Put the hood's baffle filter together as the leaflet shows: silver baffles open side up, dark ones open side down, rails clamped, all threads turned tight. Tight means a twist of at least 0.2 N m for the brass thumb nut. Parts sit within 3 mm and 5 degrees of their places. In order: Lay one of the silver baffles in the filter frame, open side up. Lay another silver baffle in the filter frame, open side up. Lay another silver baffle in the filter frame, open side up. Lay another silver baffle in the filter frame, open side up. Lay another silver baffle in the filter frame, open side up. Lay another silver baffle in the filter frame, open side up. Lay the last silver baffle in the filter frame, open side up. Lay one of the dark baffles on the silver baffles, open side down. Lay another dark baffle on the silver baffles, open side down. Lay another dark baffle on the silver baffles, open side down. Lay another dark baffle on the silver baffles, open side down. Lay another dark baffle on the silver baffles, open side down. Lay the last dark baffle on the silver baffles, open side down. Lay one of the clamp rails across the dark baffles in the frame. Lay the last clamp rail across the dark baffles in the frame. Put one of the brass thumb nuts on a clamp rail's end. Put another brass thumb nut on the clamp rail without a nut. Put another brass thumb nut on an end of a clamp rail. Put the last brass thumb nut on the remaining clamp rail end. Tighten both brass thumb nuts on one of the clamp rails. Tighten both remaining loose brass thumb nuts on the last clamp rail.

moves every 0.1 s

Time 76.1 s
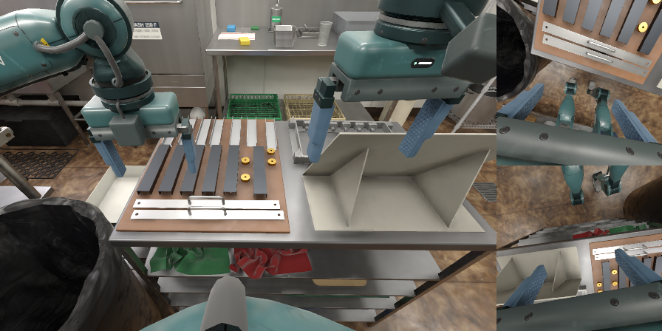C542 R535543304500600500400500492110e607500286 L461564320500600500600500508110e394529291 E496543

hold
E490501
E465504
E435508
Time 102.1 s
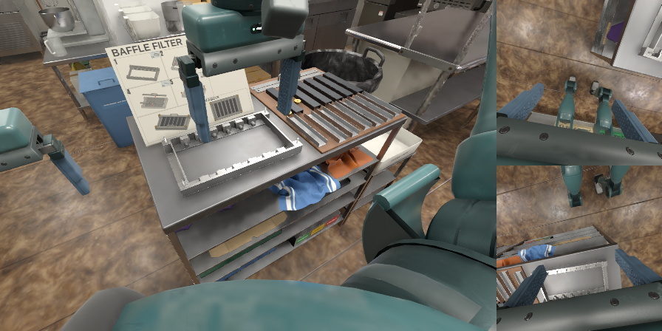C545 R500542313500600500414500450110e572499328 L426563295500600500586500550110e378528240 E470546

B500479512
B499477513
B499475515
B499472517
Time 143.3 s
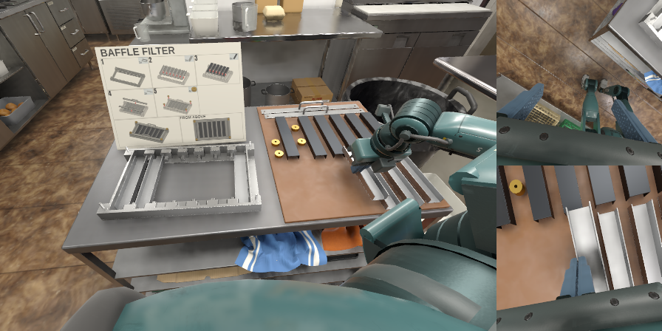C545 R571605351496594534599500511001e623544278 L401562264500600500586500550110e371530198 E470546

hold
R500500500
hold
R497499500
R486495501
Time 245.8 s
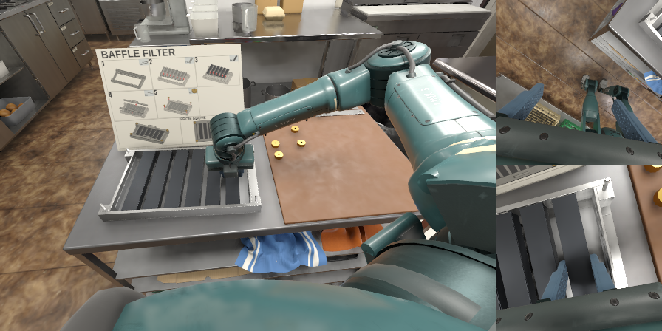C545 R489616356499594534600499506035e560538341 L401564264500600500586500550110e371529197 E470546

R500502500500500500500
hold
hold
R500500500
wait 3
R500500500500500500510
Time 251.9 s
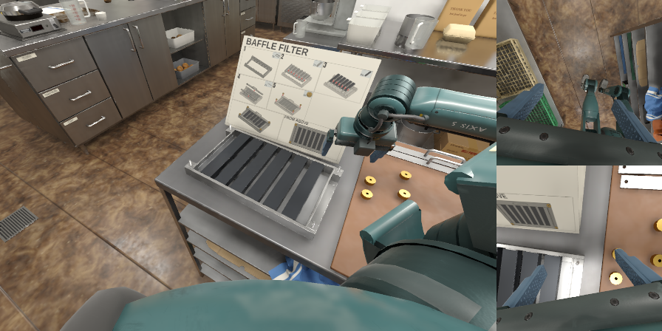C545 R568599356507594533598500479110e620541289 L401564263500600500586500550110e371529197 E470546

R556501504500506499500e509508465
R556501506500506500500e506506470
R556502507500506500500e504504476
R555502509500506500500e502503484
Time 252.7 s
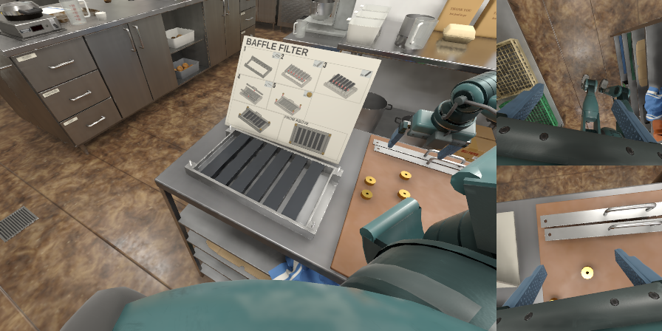C545 R616600364513594532593500462110e624544274 L401564264500600500586500550110e371529197 E470546

R554502515500506500500e499499511
R552502516501506500500e498500515
R550501515501506499500e497499518
R539500512500504499500e496500516
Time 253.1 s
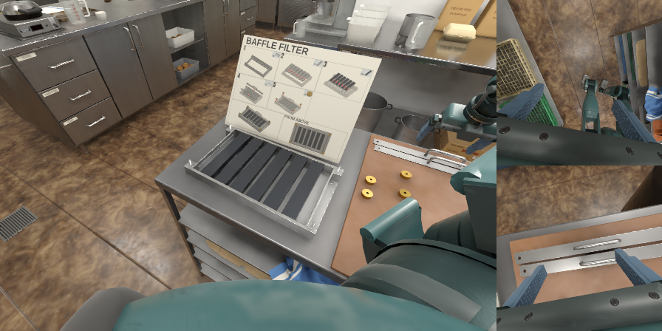C545 R639601371515594531589501454110e623543280 L401563264500600500586500550110e371529197 E470546

R527501508500503499500e497499513
R514501505
hold
hold
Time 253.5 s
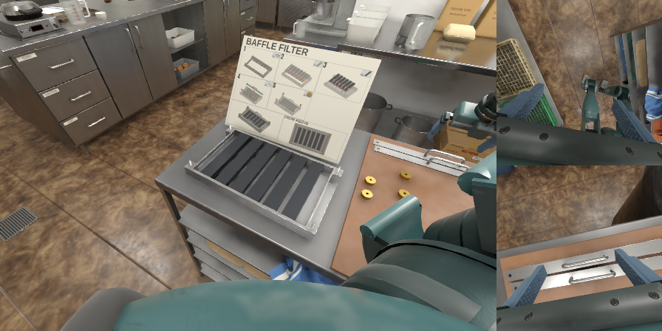C545 R647602373516594530588500452110e622543283 L401564263500600500586500550110e371529197 E470546

R500500500
R501502500
R502511498
R503521497500501500500
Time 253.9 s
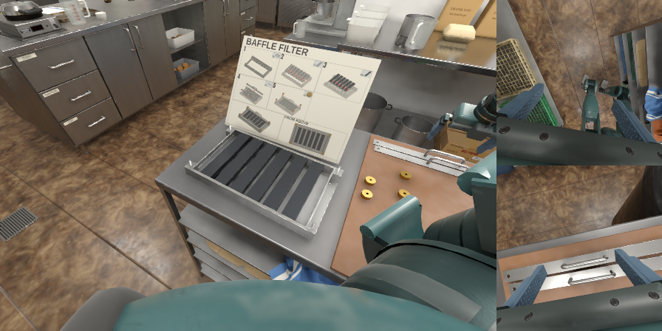C545 R647604372517594530588500452110e622543283 L401564264500600500586500550110e371529197 E470546

R503525498
R502524499
R501521499
R500517500e499504504
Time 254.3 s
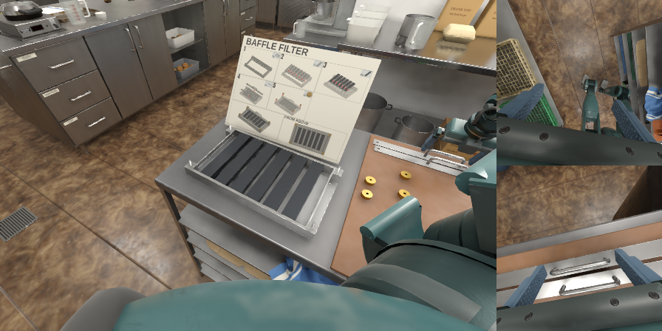C545 R648614372517594530587500451110e621544285 L401564264500600500586500550110e371529197 E470546

R500510500
hold
hold
R500500500500500500460
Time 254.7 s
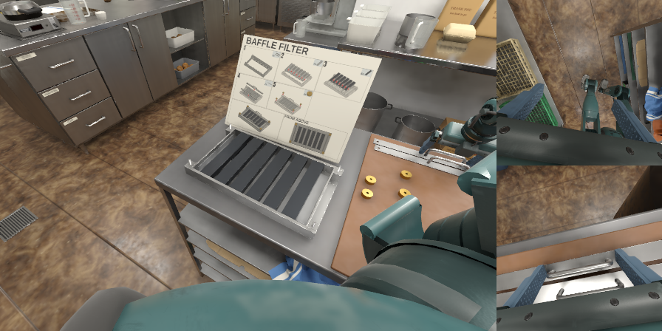C545 R648616372517594530587500451110e621544285 L401563264500600500586500550110e371529197 E470546

R500500500500500500460
R500500500500500500460
R500500500500500500460
R500498500500500500490
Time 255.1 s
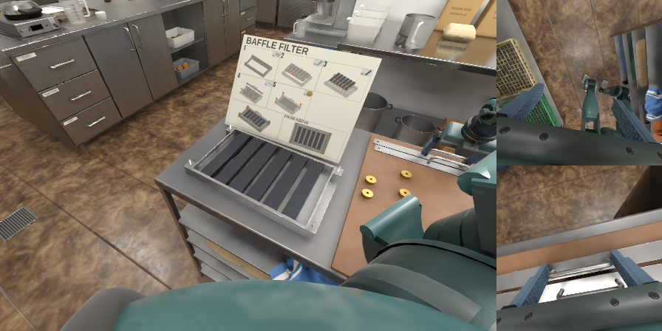C545 R648616372517594530587500451097e621544285 L401563264500600500586500550110e371529197 E470546

R500491500500500500490
R500481500500500500490
R499472500
R499467500
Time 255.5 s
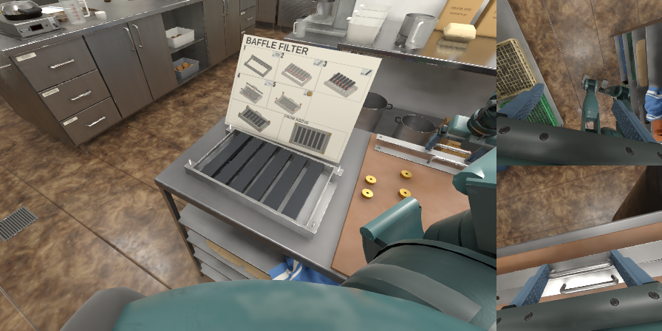C545 R648609372517594530587500451097e622543284 L401563263500600500586500550110e371529197 E470546

R500472500
R500480500
R499490500
Re500503501
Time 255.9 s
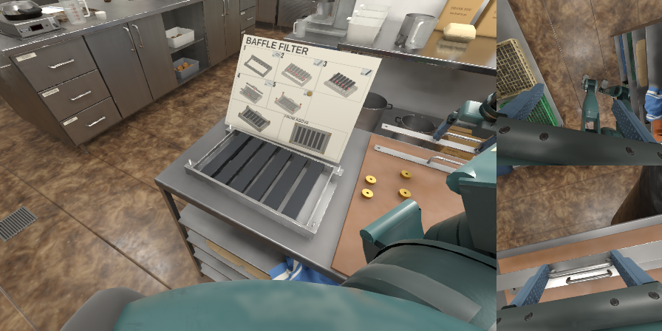C545 R648600372517594530587500451097e622542283 L401563263500600500586500550110e371529197 E470546

hold
hold
R494497488
R486496476
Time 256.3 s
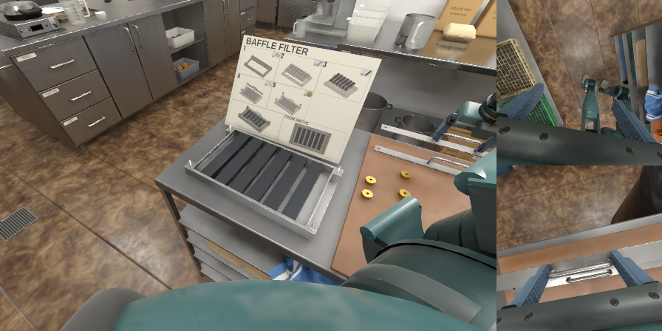C545 R647601370517594530587500451097e622543280 L401563263500600500586500550110e371529197 E470546

R479496464e505506460
R475497458
R473498456
R471499456e498501456
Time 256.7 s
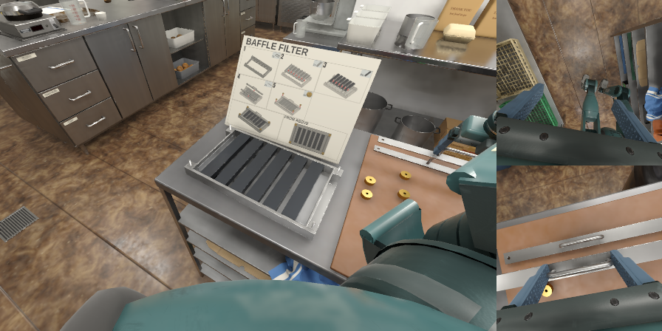C545 R637600353517594530587500451097e624545262 L401564264500600500586500550110e371529197 E470546

R464500463500501500500e496504464
R457500473e496503477
R451500487
R448501498500500501500
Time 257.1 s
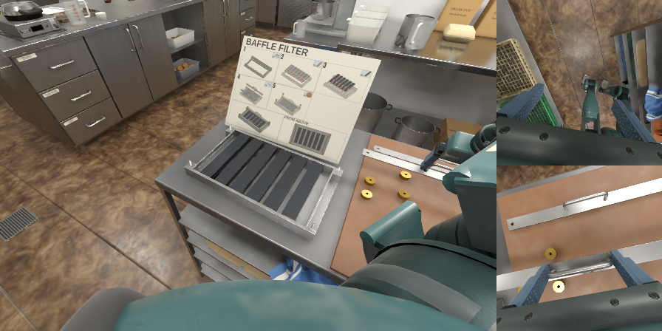C545 R619600341518594530586500449097e623546251 L401564264500600500586500550110e371529197 E470546

R447501508
R448501514e503502535
R449500517500500500500
R450500518
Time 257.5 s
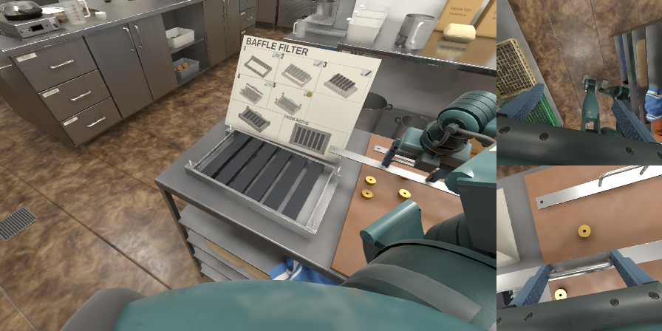C545 R597601346518594530586500449097e624545265 L401564263500600500586500550110e371529197 E470546

R449500519
R450500519500500501500
R450499519
R450499519
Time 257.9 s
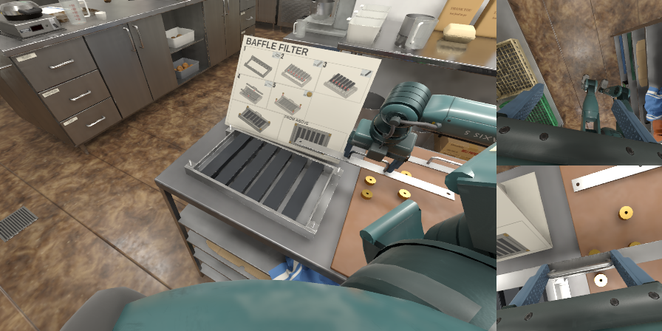C545 R575601354518594530586500448097e621541288 L401564263500600500586500550110e371529197 E470546

R450500519501500500500
R450500519
R450500519
R451499518500500500500e464489545
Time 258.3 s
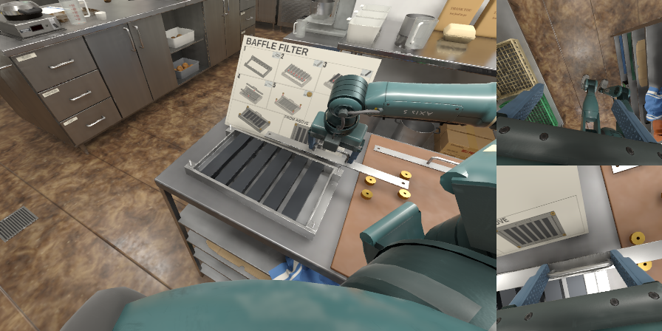C545 R554602363519593531585500448097e608537312 L401564263500600500586500550110e371529197 E470546

R450499518e459488543
R450499519e456489539
R451499518501500501500e456492533
R454499517e458495527
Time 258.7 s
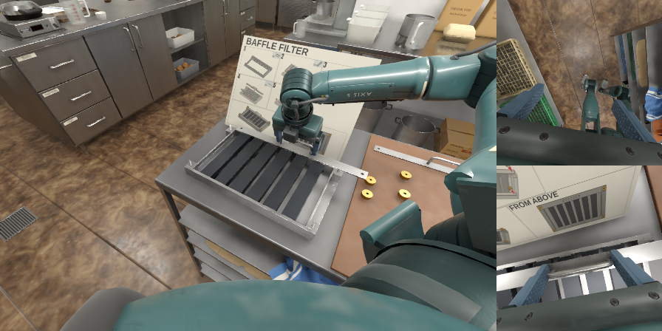C545 R532602371519593530585500447097e590532329 L401564263500600500586500550110e371529197 E470546

R463499513e464498520
R475499509500500500500e476497512
R487499504
hold
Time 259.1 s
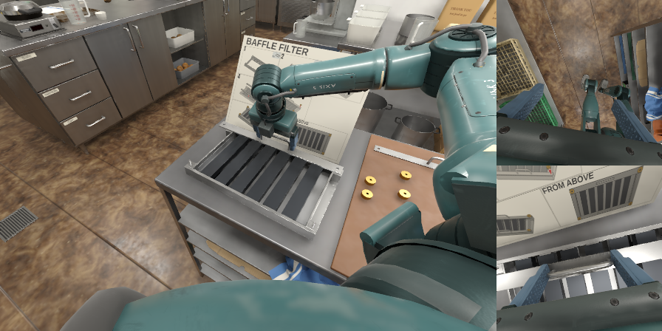C545 R520602375519593530585500447097e578531335 L401564263500600500586500550110e371529197 E470546

hold
R501499500
hold
hold
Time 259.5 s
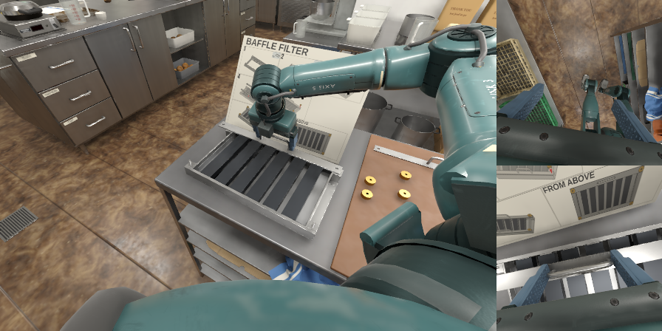C545 R520602376519593530585500447097e578531335 L401564263500600500586500550110e371529197 E470546

R505499503
R510499507
R511500510
R509501511
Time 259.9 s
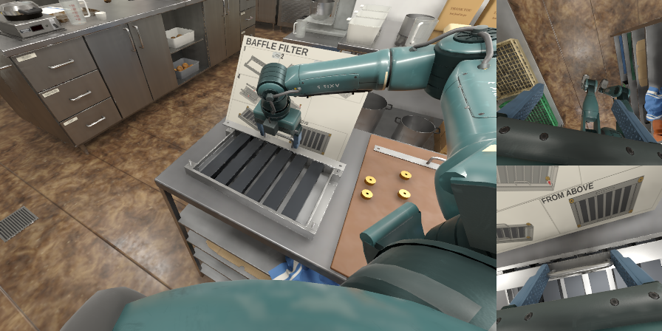C545 R524603379519593530585500447097e580532334 L401564263500600500586500550110e371529197 E470546

R505502508
R502502504
hold
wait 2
R500500499
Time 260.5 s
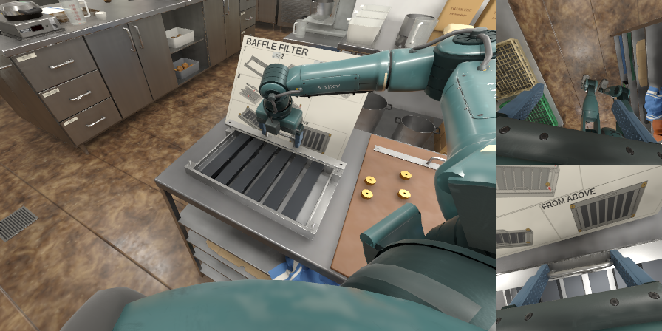C545 R525604381519593530585500447097e580532334 L401564263500600500586500550110e371529197 E470546

R500502499
R500504500
R500505500
R500505499
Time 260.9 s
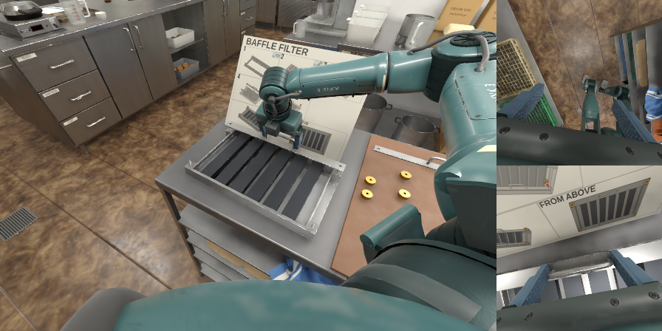C545 R525606381519593530585500447097e580533335 L401564263500600500586500550110e371529197 E470546

R500504500
R499504500
R499504500
R500504500
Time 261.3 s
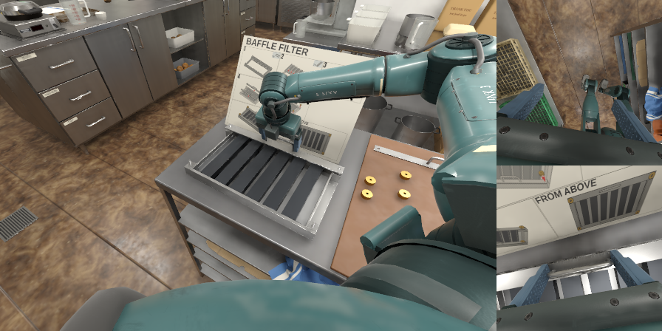C545 R525609381519593530585500447097e579534335 L401564263500600500586500550110e371529197 E470546

R501504500
R500503500
hold
hold
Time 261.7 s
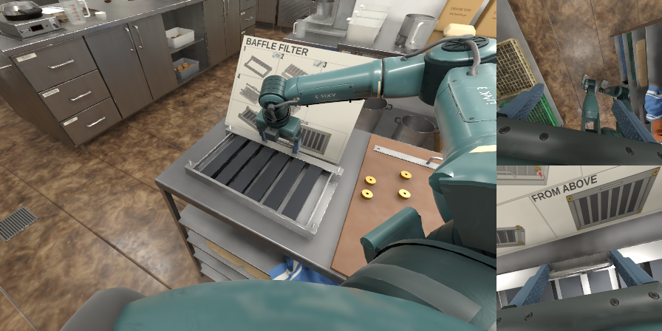C545 R525610381519593530585500447097e579534335 L401564263500600500586500550110e371529197 E470546

R500499499
hold
R500500500500500500513
hold
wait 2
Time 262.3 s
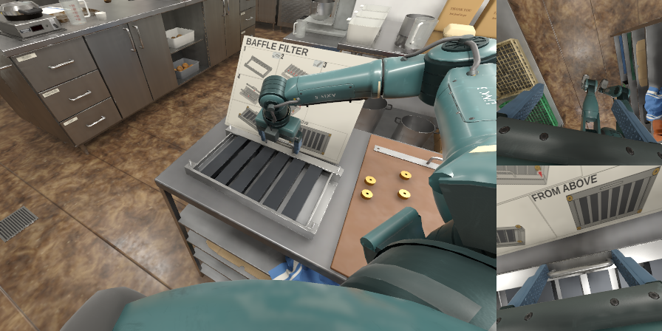C545 R525610381519593530585500447105e579534335 L401564264500600500586500550110e371529197 E470546

hold
hold
R500497500
R500491500
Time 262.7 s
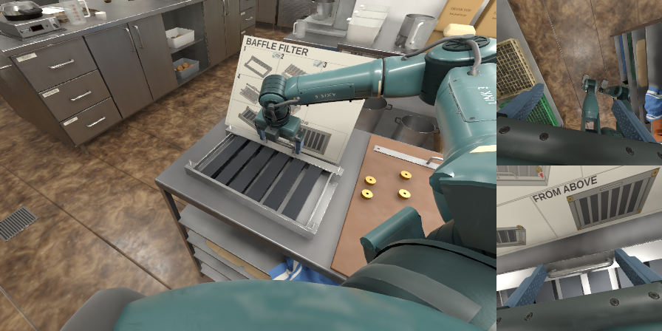C545 R525609381519593530585500447110e579534335 L401564264500600500586500550110e371529197 E470546

R500484500
R501478499
R506478497
R515483494
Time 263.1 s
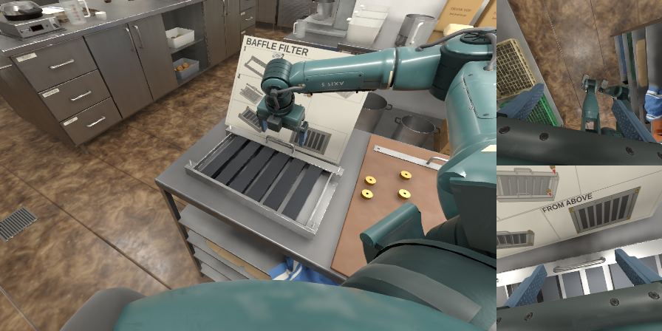C545 R527600380519593530585500447110e582532334 L401564264500600500586500550110e371529197 E470546

R528490490
R541497485
R548500482499499500500
R549500481
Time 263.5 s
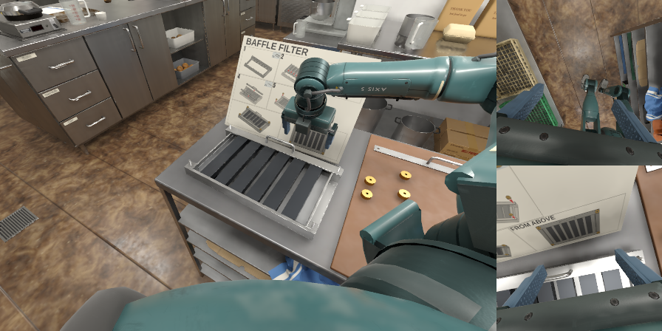C545 R544599373518594530585500448110e597533324 L401564264500600500586500550110e371529197 E470546

R549500481
R549501481
R549501481
R549500482
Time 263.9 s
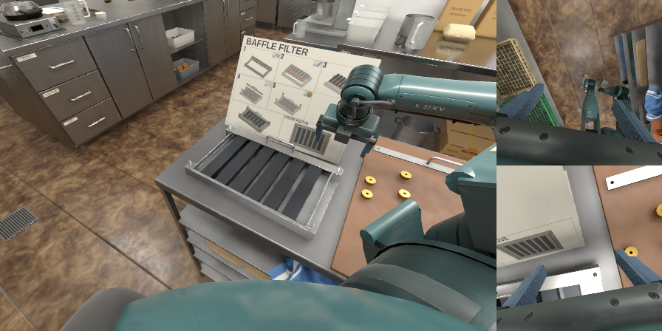C545 R566599365518594530585500448110e613538305 L401564264500600500586500550110e371529197 E470546

R550500484e524515451
R551501486500499500500e519517451
R550501489
R552501491
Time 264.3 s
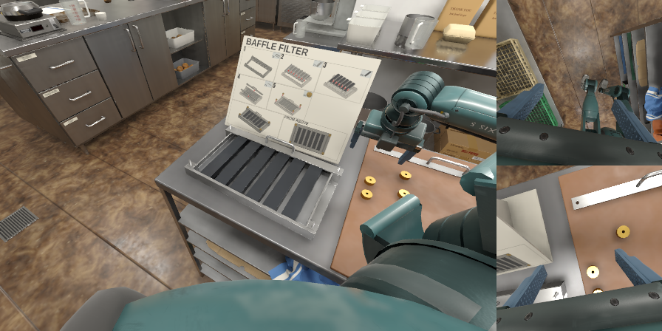C545 R588599359517594530586501449110e622544284 L401564264500600500586500550110e371529197 E470546

R552501494
R552501497e503508473
R552501501499499499500
R552502504
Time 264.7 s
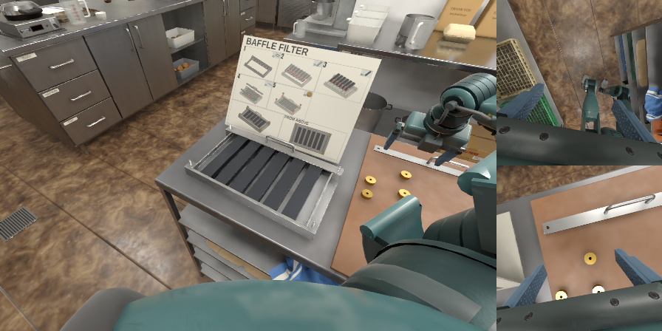C545 R610600359517594530587500450110e624546272 L401564263500600500586500550110e371529197 E470546

R552502505500500500500e500503492
R552501506
R551502507
R550502508500499499500
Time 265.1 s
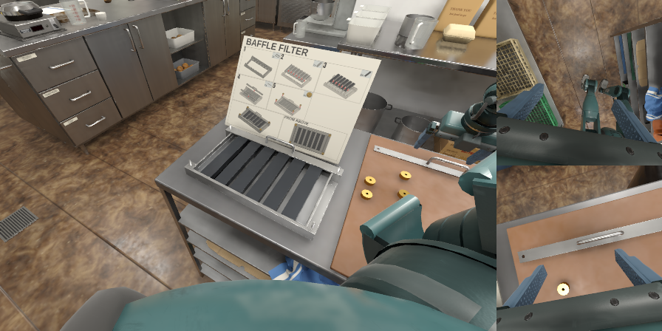C545 R633601361517594530586500450110e624547270 L401564264500600500586500550110e371529197 E470546

R543501507e499502507
R533501505
R520501503
R508500501
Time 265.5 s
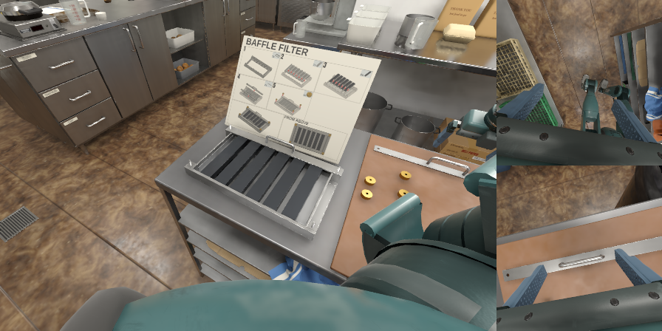C545 R646601363517594530587500450110e623547273 L401564263500600500586500550110e371529197 E470546

R501500500500500500500
hold
R500500500
R500506500
R500517501
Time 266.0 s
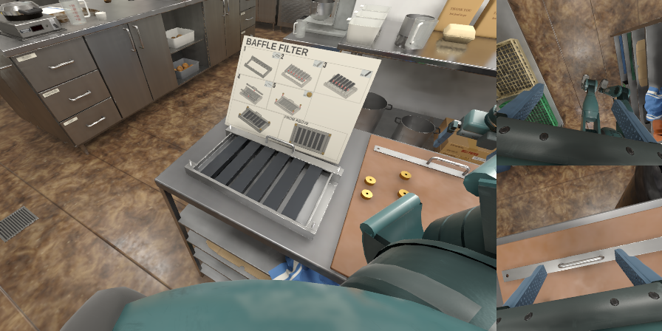C545 R646602363517594530587500451110e623547273 L401564264500600500586500550110e371529197 E470546

R499525501
R500526501
R500523500e499506503
R500520500
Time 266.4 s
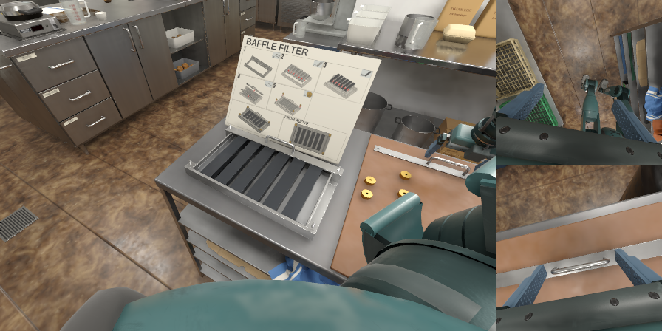C545 R645613363517594529587500451110e623548275 L401564263500600500586500550110e371529197 E470546

R500514500
R500506500
hold
hold
